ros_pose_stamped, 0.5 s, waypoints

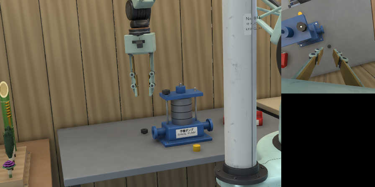R 985 125 197, -1 0 -100, 42 91 -1, 46. Camera -583 512 536, 95 -23 -21, -24 -97 -6
pose: {position: {x: 0.9849, y: 0.1246, z: 0.1971}, orientation: {x: -0.213, y: -0.977, z: 0.002, w: 0.006}}
gripper: {position: 0.0457}

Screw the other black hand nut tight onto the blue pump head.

pose: {position: {x: 0.9947, y: 0.1299, z: 0.1139}, orientation: {x: 0.176, y: -0.984, z: 0.000, w: 0.002}}
